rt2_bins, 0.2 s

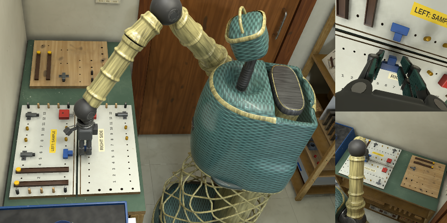R 648 120 72, 1 0 -100, 15 -99 0, 45. Base. Camera 479 1203 1472, -9 -69 -72, -99 -1 14

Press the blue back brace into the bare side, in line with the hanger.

0 127 129 119 128 128 128 175 128 128 128
